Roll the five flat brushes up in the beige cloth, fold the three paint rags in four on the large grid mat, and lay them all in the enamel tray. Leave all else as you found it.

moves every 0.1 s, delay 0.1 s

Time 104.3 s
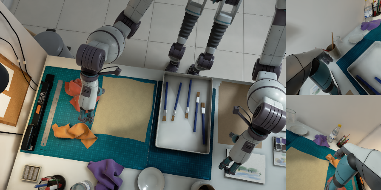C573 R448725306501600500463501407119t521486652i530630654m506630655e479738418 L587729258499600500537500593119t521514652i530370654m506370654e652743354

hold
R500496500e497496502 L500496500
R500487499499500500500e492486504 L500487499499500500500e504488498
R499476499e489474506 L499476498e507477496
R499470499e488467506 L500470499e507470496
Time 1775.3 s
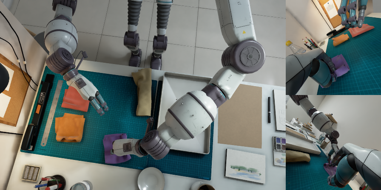C573 R451732308532586460553449433050t521523653i530593655m506593655e395735449 L476753264493600499599507513003t523451650i530428653m506426653e588673337

L498501499t500493498i499507498m500503499
L497501500t501492498i499508498m500504499
hold
L498501500m500504499
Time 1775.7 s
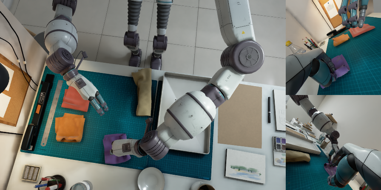C573 R451732308532586460553449433050t521523653i530593655m506593655e395735449 L475753263493600499599507513002t522450650i529429653m506427653e587673337

L498501500t501491497i500509497m500504499
L498500500
L499500500
Lt501490497i500509497
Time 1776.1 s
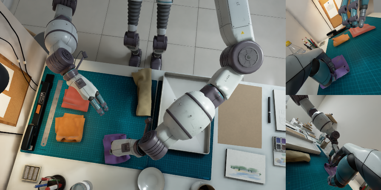C573 R451732308532586460553449433050t521523653i530593655m506593655e395735449 L474753263493600499599507513001t523450651i529429654m506429653e586674336

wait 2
L500497500i500510497m500504499
L500494500500500501500
L500492500
L500494500t500489496i500510496
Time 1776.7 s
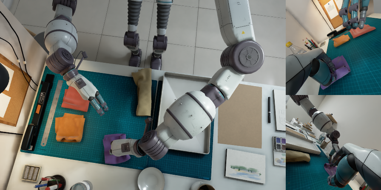C573 R451732308532586460553449433050t521523653i530593655m506593655e395735449 L474751263492600499599508513001t523451651i530429654m506430653e587673336

L500493499500500501500m501504498
L500493500
L501492500500500502500
L502491500500500504500
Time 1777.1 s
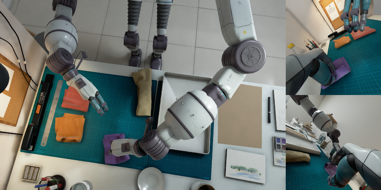C573 R451732308532586460553449433050t521523653i530593655m506593655e395735449 L474748263491600499599509513001t523451651i530430654m506430653e588672336

L502491500499500505500m500504499e509500502
L502491500499501505500
L502490500500501504500
L502491501500501504500
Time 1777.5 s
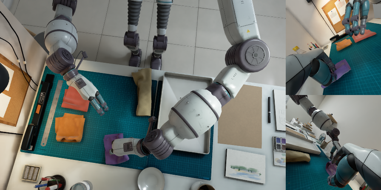C573 R451732308532586460553449433050t521523653i530593655m506593655e395735449 L474744263485599498598515513001t523451651i530430654m506430654e591672337

L502490501499501504500t500488496
L502490501499501505500
L502491500500501505500
L501492500500500504500
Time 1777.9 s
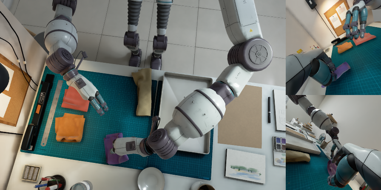C573 R451732308532586460553449433050t521523653i530593655m506593655e395735449 L475740264479598497597521511001t523451651i530429654m506430654e594674339

L501495500500500502500i500511497
hold
hold
Lt500487496i499511496m500505498
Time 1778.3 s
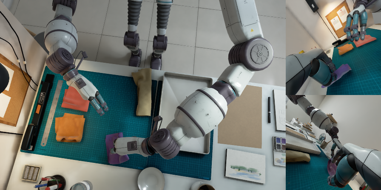C573 R451732308532586460553449433050t521523653i530593655m506593655e395735449 L475738264476597497596524511000t523451652i530430655m506430654e596675340

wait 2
Li499512496m500505498
hold
L500498500500500501500t500486495
L501494501500501502500m500505498
L502490501500502503500
L503488502500503504500
L503488502499503504500m501505498
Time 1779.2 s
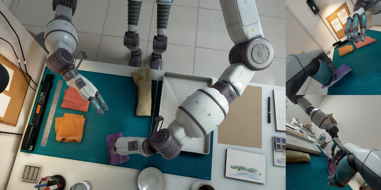C573 R451732308532586460553449433050t521523653i530593655m506593655e395735449 L475737264474597497596526510000t523451652i529430655m505431654e597675340

L503488502500502504500
L502488501500502503500e504498501
L502488501500503503500e504498501
L503488502500503504500e505499501
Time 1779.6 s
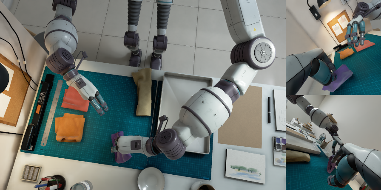C573 R451732308532586460553449433050t521523653i530593655m506593655e395735449 L476731265469595498595531506000t523451652i529430655m506431654e599676341

L506490503500503504500e506501503
L508488502500503503500e507501504
L509487503500503503500e507501503
L509489504501503503500
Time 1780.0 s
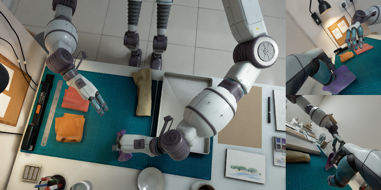C573 R451731308532586460553449433050t521523653i530593655m506593655e395735449 L478725265464593499593536502000t523451652i529430655m506431654e601675342

L508488503500503503500
L508488502500503503500
L509489503500503503500
L508490502501503503500
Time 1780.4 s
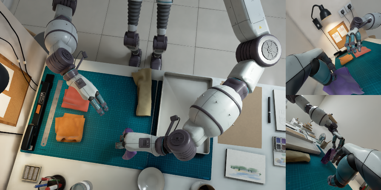C573 R451731308532586460553449433050t521523653i530593655m506593655e395736449 L481721267461592500592539499000t523451652i529430655m506431654e604676344

L504494502
hold
hold
hold
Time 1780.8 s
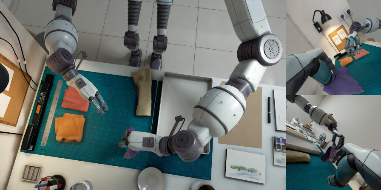C573 R451732308532586460553449433050t521523653i530593655m506593655e395736449 L484718268458591502590542496000t523451652i529430655m506431654e606676344

hold
hold
hold
hold
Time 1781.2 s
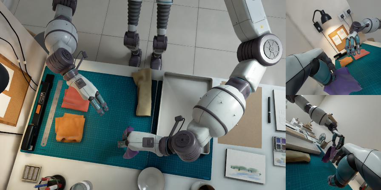C573 R451732308532586460553449433050t521523653i530593655m506593655e395736449 L484718268458591502590542496000t523451652i529430655m506431654e606676344

hold
hold
hold
hold
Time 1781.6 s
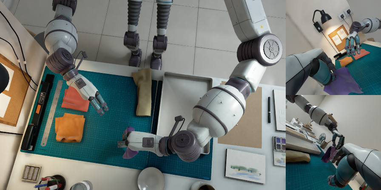C573 R451732308532586460553449433050t521523653i530593655m506593655e395736449 L484718268458591502591542496000t523451652i529430655m506431654e606676344

hold
hold
hold
hold
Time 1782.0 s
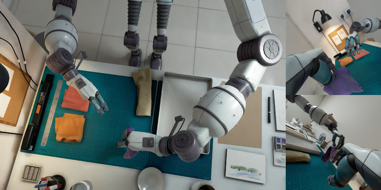C573 R451732308532586460553449433050t521523653i530593655m506593655e395736449 L484718268458591502591542496000t523451652i529430655m506431654e606676344

hold
hold
hold
hold
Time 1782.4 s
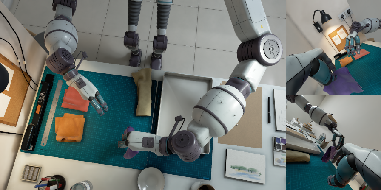C573 R451732308532586460553449433050t521523653i530593655m506593655e395736449 L484718268458591502591542496000t523451652i529430655m506431654e606676344

hold
hold
hold
hold
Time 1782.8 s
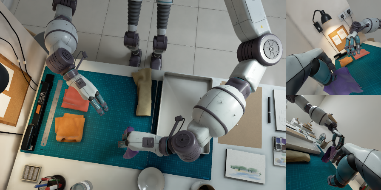C573 R451732308532586460553449433050t521523653i530593655m506593655e395736449 L484718268458591502591542496000t523451652i529430655m506431654e606676344

hold
hold
hold
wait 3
L508498504500501501500
